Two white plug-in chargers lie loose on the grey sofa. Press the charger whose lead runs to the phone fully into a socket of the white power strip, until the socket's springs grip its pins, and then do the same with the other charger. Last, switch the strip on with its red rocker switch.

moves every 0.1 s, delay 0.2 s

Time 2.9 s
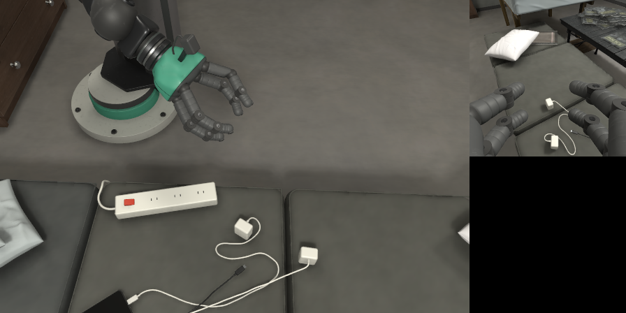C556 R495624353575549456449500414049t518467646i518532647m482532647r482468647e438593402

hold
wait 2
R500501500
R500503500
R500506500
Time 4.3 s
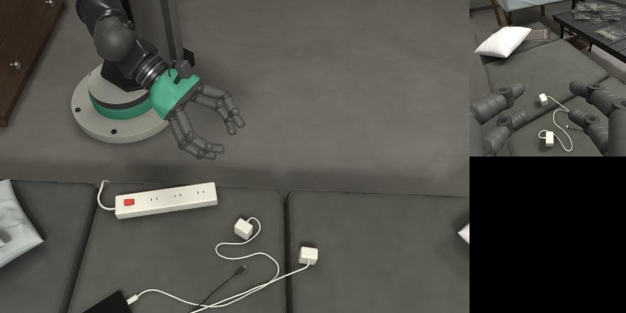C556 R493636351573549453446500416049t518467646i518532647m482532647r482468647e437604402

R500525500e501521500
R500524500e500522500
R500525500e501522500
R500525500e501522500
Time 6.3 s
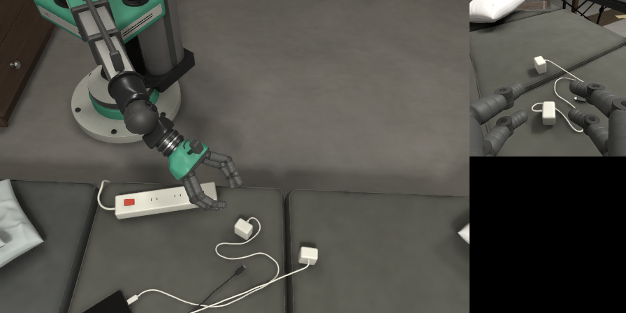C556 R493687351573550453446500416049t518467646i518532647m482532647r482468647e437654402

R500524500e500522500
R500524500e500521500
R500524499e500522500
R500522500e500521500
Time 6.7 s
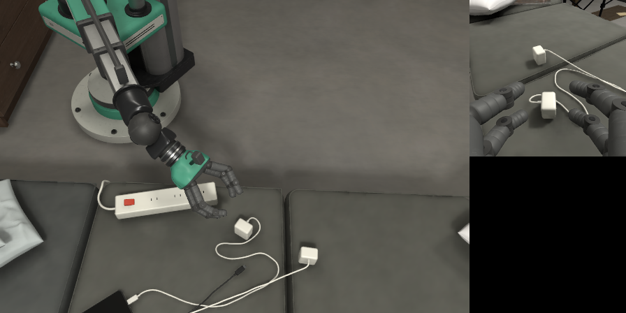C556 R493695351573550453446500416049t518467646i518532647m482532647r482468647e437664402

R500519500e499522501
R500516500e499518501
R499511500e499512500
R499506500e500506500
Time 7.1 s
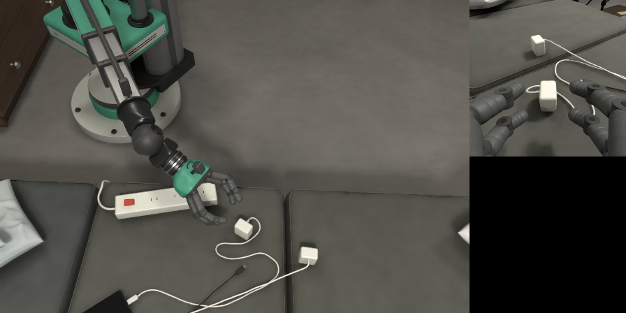C556 R493705351573549453446500416049t518467646i518532647m482532647r482468647e437674402

hold
hold
hold
hold
R505503497501500501500
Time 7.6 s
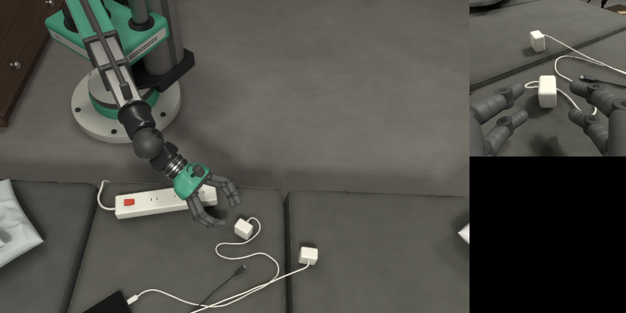C556 R493708351573549453446500416049t518467646i518532647m482532647r482468647e437678402

R509506495502501503500
R511508493502501503500
R512508492502500504500
R513510491503500505500
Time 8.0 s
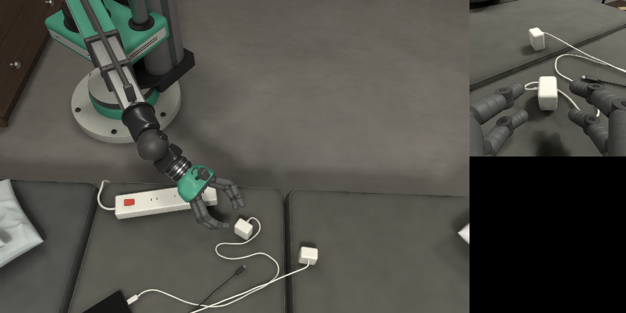C556 R495709350572552453445500416049t518467646i518532647m482532647r482468647e439678401

R513510492504501505500t500504500i500496500m500496500r500504500
R511509493503501505500t500505500i500495500m500495500r500505500
R508507495503500504500i500495500m500495500r500505500
R505505497503500503500t500505500i500495500m500495500r500505500
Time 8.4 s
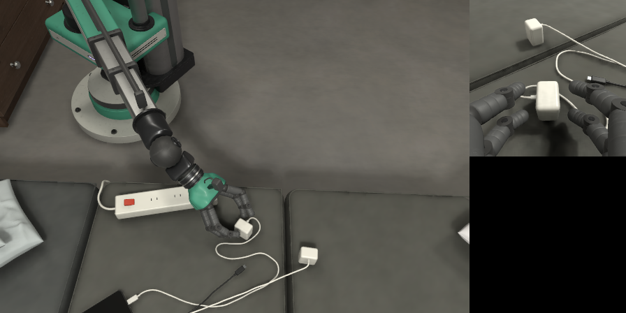C556 R500713346568557455445500417047t518468646i518531647m482531647r482469647e446678396

R503504498502500503500t500505500i500495500m500495500r500505500
R502503499i500495500m500495500r500505500
R502502499t500504500i500495500m500495500r500505500
R501501500500500500500t500504500i500495500m500495500r500505500
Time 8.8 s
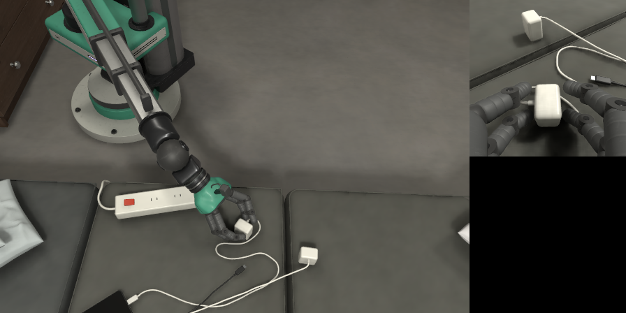C556 R503716345565563457444500417033t518476646i518524647m482524647r482476647e451678393

Rt500504500i500495500m500495500r500505500
Rt500505500i500499500m500499500r500501500
Rt500514494i500478491m500478491r500522491
R500500500t500528485i500459476m500459476r500541476
R500495500t500538475i500447459m500448459r500552460e500496500
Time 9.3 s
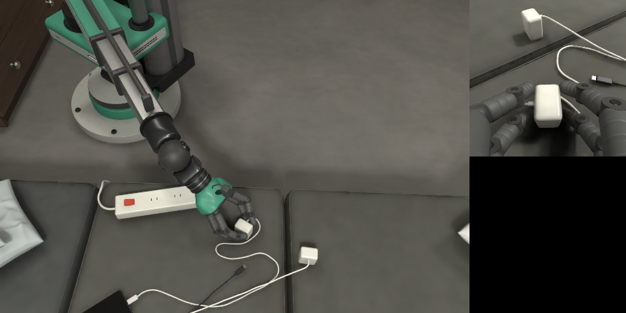C556 R503716345564563457444500417025t518480647i518521647m482521647r482480647e451678393

R500487500t500537477i500449461m500449461e500487500
R500479500r500550462e499481500
R500475500t500535478e499478500
R500475500r500550463e499478500
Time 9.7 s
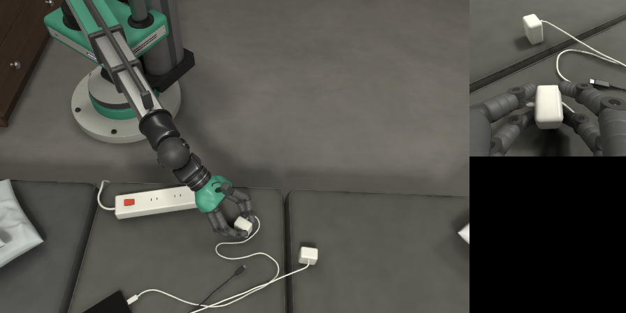C556 R503713345565563457444500417021t518482645i518519646m482519646r482482645e451675393

R500480500e501479499
R500489500e501487499
R500497500
hold
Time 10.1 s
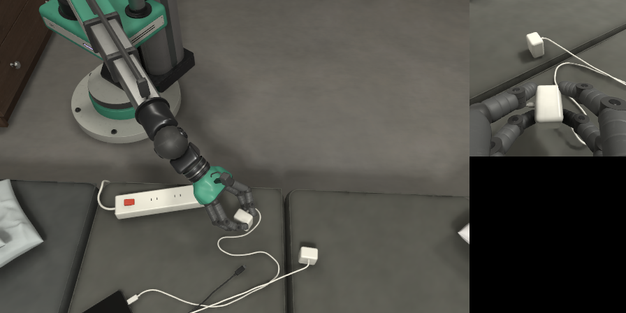C556 R503704345565563457444500417021t518482645i518519646m482519646r482482645e451665393

hold
hold
R500499500
R500495500e500495500
R500489500e500489500
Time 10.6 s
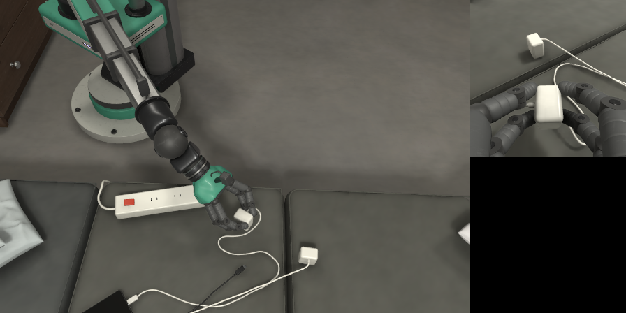C556 R503703345565563457444500417021t518482645i518519646m482519646r482482645e451665393

R500487500e500487500
R500491500e500491500
R500497500
hold
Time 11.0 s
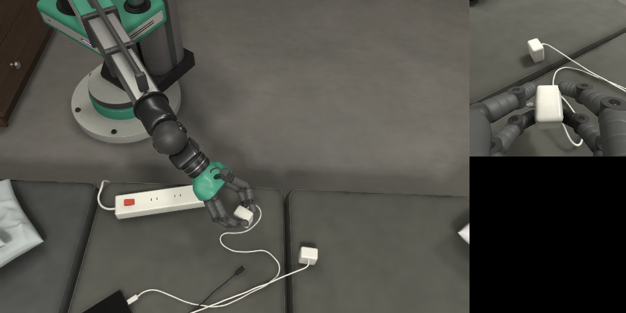C556 R503699345565563457444500417021t518482645i518519646m482519646r482482645e451661393

hold
hold
R504501507500497500500
R509501516501493500500
R512502525501489501500
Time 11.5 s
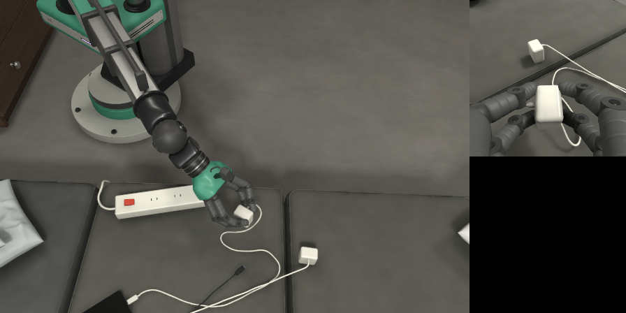C556 R503699345565563457445500417021t518482645i518519646m482519646r482482645e451660393

R512502533500486501500
R511502540500483501500
R508503545501482502500
R503503548501482502500
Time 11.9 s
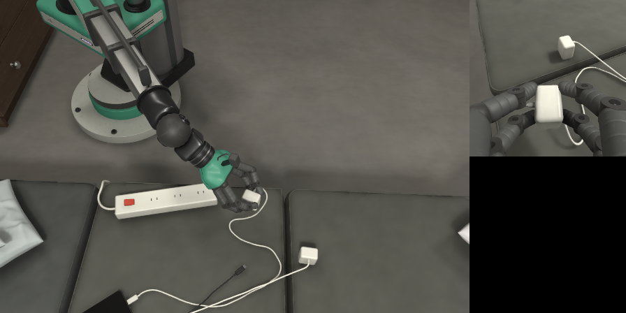C556 R508700358570564470461500408021t518482645i518519646m482519646r482482645e452660397

R497503550501483502500
R490503548501483502500
R484502544500483501500
R479502535500486501500
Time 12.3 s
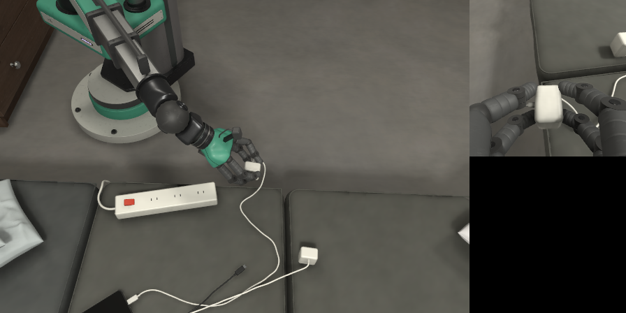C556 R509701377574566487483500401021t518482645i518519646m482519646r482482645e451660406

R477502525501489501500
R478502514501491501500
R478502506500493501500
R477501498500494501500
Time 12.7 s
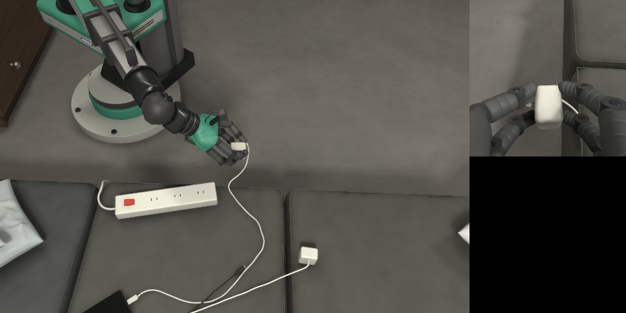C556 R499702394573568505507500400021t518482645i518519646m482519646r482482645e442660413

R475501490500495500500
R471501477500496500500
R470501467500496501500
R474501462
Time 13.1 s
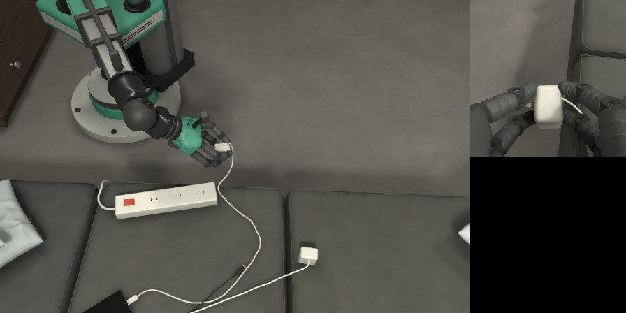C556 R488702392572569511515500401021t518482645i518519646m482519646r482482645e434660409

R480501464500499500500
R485501470i500448460
R489501477
R494500485
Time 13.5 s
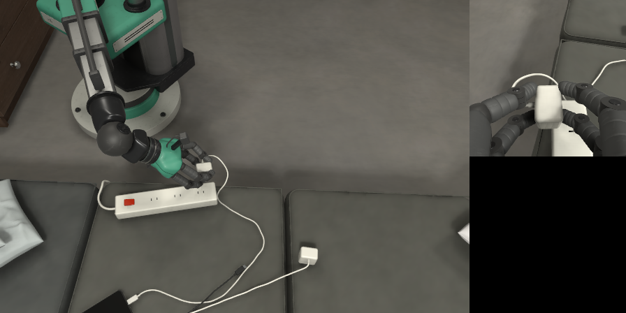C556 R478702376571569513518500402021t518482645i518519646m482519646r482482645e426660393

R497500491
R498500496500500501500
hold
R500500500
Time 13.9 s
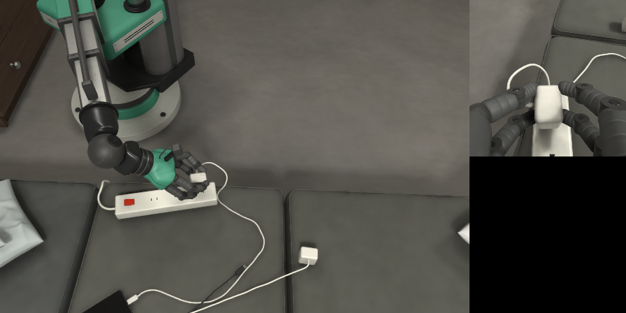C556 R475703370571569513518500402021t518482645i518519646m482519646r482482645e423660386

hold
hold
R501498499500500498500
R501496499500501497500
R501494498501502496500
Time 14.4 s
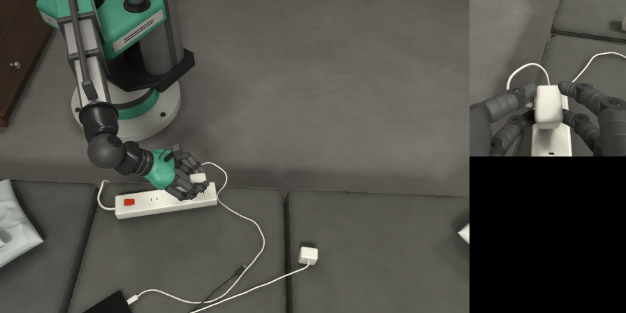C556 R475702370571569513518500402021t518482645i518519646m482519646r482482645e423660385

R501493498501502495500
R501494499500501496500
R501496500500500497500
hold
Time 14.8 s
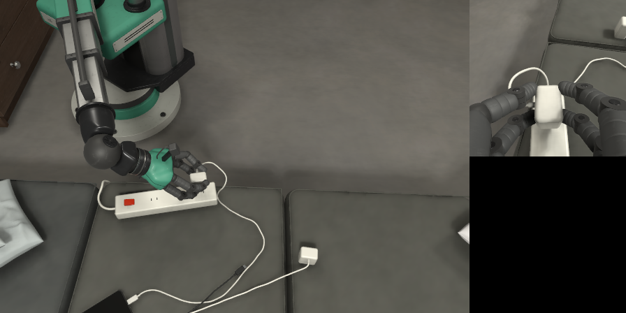C556 R476700369575565512516500401021t518482645i518519646m482519646r482482645e422660385

hold
R500500500
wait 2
R500505500e500506500
R500514500e500514500
R500521500e500520501
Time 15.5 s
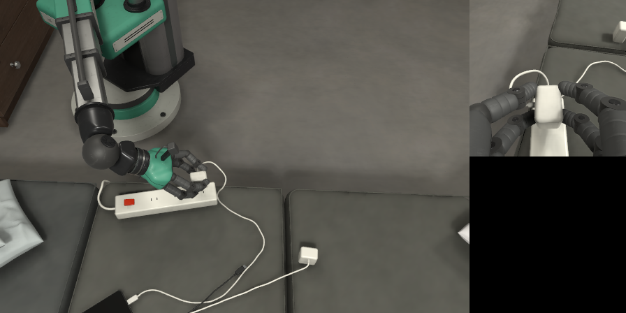C556 R476699369577563512516500401021t518482645i518519646m482519646r482482645e421660385

R500523500e500522501
R500520500e500520501
R500512500e500513500
hold
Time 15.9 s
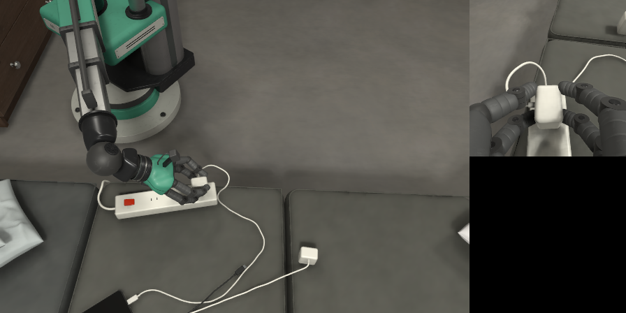C556 R476707369577563512516500401021t518482645i518519646m482519646r482482645e421668385

Ri500449462m500449463
hold
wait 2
R500500499e501497500
R500498499e501495500
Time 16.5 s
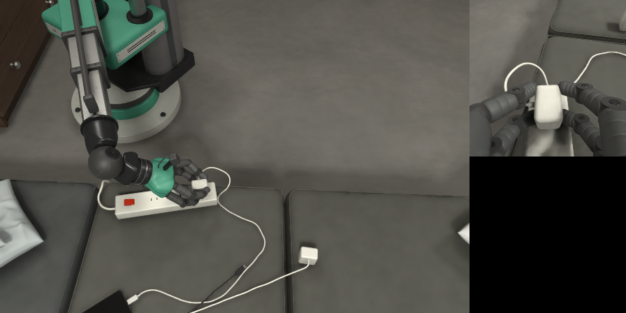C556 R476709369577562512516499401021t519482645i518519646m482519645r482482645e421671385

R500497500e501496500
R500498500
hold
hold
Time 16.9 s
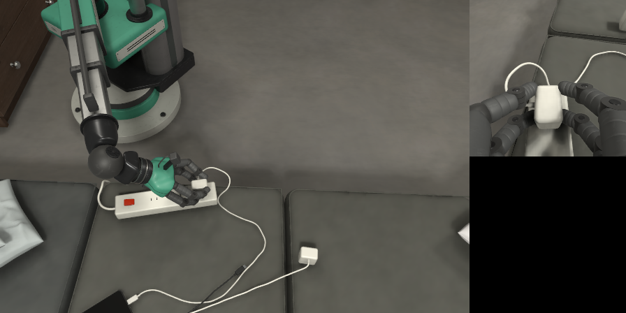C556 R476708369577563512516500401021t518482645i518519646m482519646r482482645e421669385

R500501500t500531482i500454470m500454470r500545470
R500502500501500501500t500514494i500478491m500478491r500522491
Rt500499500i500500501m500500501r500500501
Rt500498500i500501500m500501500r500499500
R499500500t500498500i500503500m500502500r500498500
R499498500500501498500t500498499i500503499m500503499r500497499
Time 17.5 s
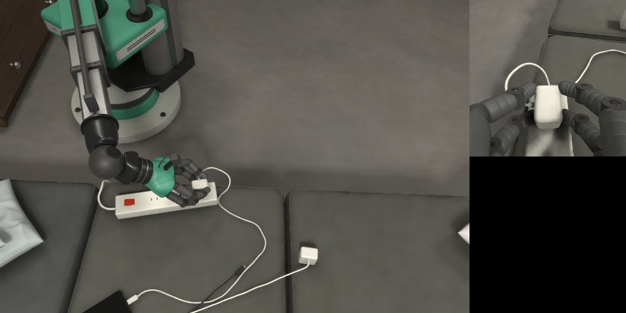C556 R476708369576564513516501401022t518481645i518519646m482519646r482481646e421669385

R497493499500501496500t500490501i500511500m500510500r500489500
R494489499501500493500t500489501i500510500m500510500
R493486498501501491500t500493501
R494483497501502490500
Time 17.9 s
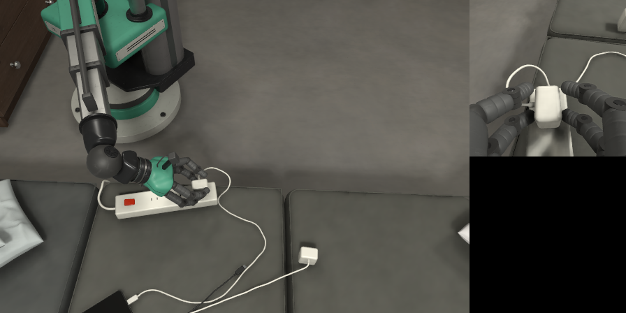C556 R475707369578561512515500401033t518476645i518524646m482524646r482476646e420669385

R497484497501503491500
R501487497501505493500
R505490496501507494500
R510491495501510495500
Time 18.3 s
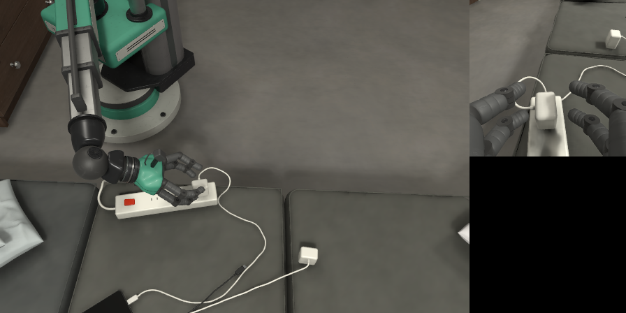C556 R473701368585551512513500401047t518469646i518532646m482532646r482469646e414669385

R519492492500516495500
R528493488499523496500t500495500i500504500m500504500r500495500
R533495487499526497500t500492500i500508500m500508500r500492500
R536498487500527498500
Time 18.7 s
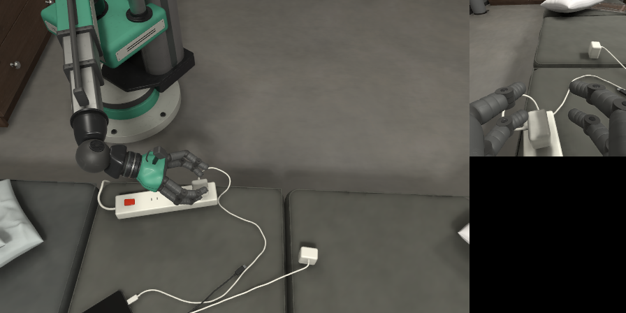C556 R477696365590544501500501400047t518469646i518532646m482532646r482468646e416669391

R537500486500528500500t500496500
R537501486500528501500
R535500488500525501500
R532501489500522501500
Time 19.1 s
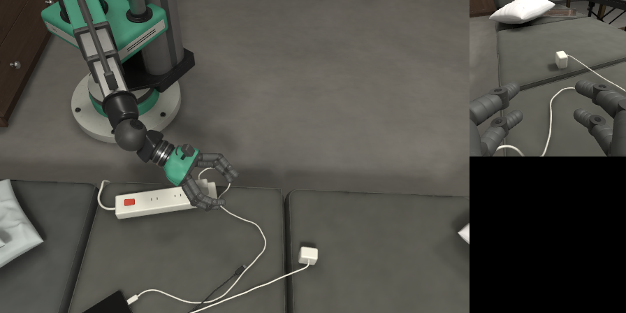C556 R492695359585541466462501407061t518461646i518539646m482539646r482462646e432669404

R530501490500521501500
R527501491500519500500
R526502491501518500500
R526503490501518501500
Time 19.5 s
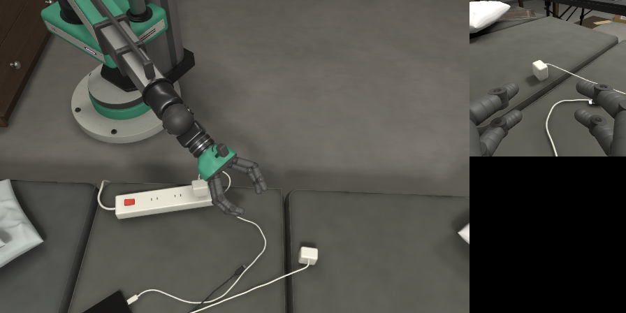C556 R507695352564543436429500430063t518461646i518540646m482540646r482461646e454669413

R528502489501520501500
R528502488501521500500
R531503486501523500500
R534504485502526501500
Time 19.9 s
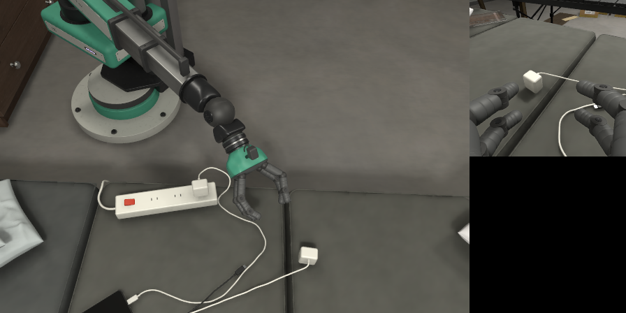C556 R518696349547544423414500448063t518461646i518540646m482540646r482461646e476669415

R534504485502526501500
R531503486501524500500
R526503488501520500500
R520503491501516500500
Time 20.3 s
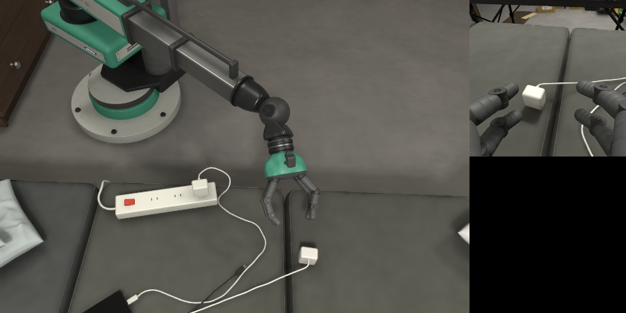C556 R533698342512547412401500487063t518461646i518540646m482540646r482461646e507669412

R514502494501511500500
R509502495501507500500
R505501497500504500500
hold
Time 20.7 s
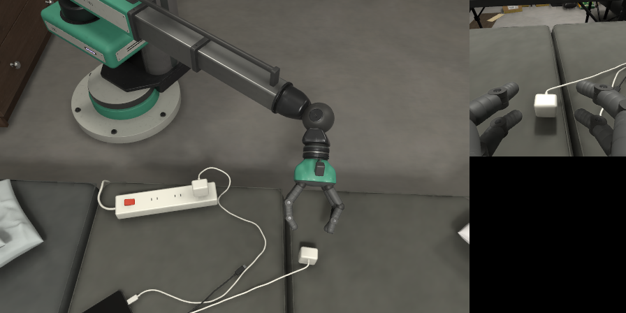C556 R541699338490548413401500512063t518461646i518540646m482540646r482461646e528669407

hold
hold
R500504500e500504500
R500511500e500511500
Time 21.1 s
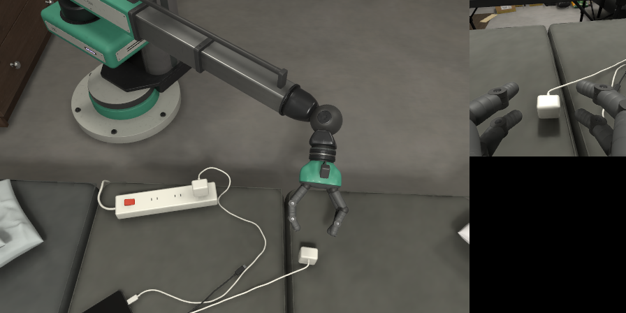C556 R543699337487549414401500515063t518461646i518540646m482540646r482461646e531669406

R501518500e500518500
R501521500e500520500
R500518500e500518500
R500510500e500510500
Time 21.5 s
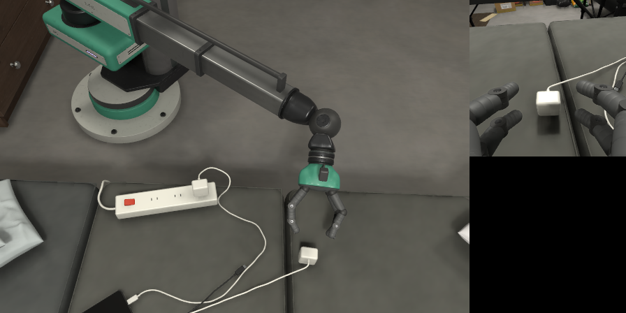C556 R543703337487549414401500515063t518461646i518540646m482540646r482461646e531674406

hold
hold
hold
hold
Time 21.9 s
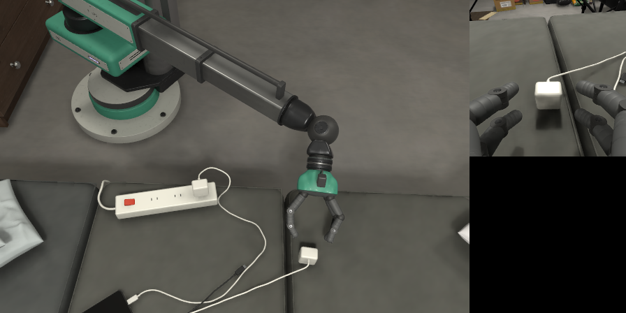C556 R543708337487548413401500515063t518461646i518540646m482540646r482461646e531679406

R499504495502500500500
R498508490505500499500
R497511487506500499500
R497513486507500499500t500504500i500496500m500496500r500504500
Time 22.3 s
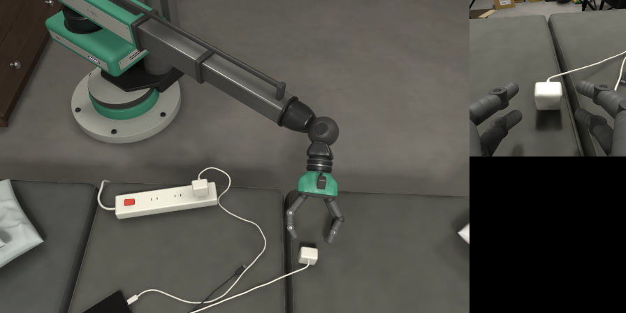C556 R543709336487550414401500515063t518461646i518540646m482540646r482461646e531679405

R497512487507500499500t500505500i500495500m500495500r500505500
R498510490506500499500t500505500m500495500r500505500
R499508493505500499500t500505500i500495500m500495500r500505500
R499505495503500499500t500505500i500495500m500495500r500505500
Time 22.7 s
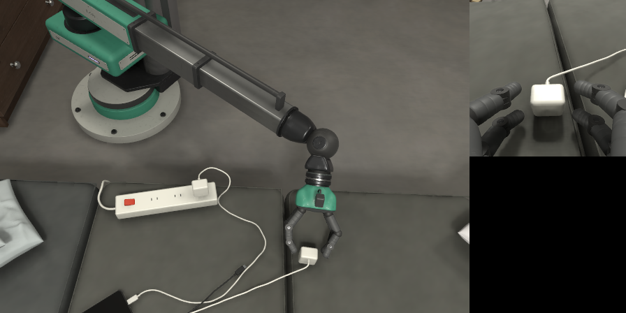C556 R541715330488559420401500515056t518464646i518536646m482536646r482464646e530679397

R499503497502500500500t500505500m500495500r500505500
Rt500505500i500496500m500495500r500505500
Rt500505500i500496500m500495500r500505500
R500500500t500505500i500496500m500495500r500505500
